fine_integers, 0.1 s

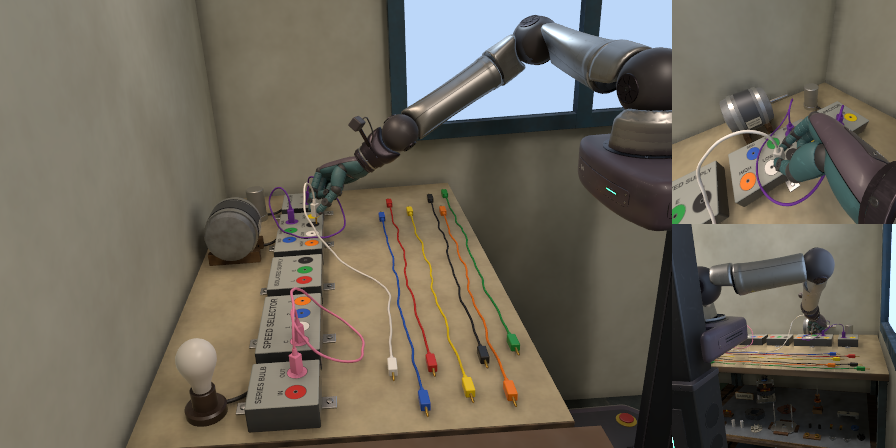R 638 -237 93, 49 47 -73, 69 -72 0, 2, tips 15 35 124, 16 58 126, 6 45 63, -10 43 56, -22 42 51. Base. Camera 600 985 580, 0 -92 -40, -100 3 -8
63830,-23656,9320,-25027,-10012,-9830,179,1458,3488,12417,1567,5846,12576,634,4488,6306,-1030,4283,5616,-2194,4175,5089,0,0,0

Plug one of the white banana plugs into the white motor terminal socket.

64274,-22819,9169,-24979,-9935,-9764,0,1573,4880,12014,1786,4427,12079,629,4491,6299,-1066,4232,5594,-2152,4175,5077,-16,7,0
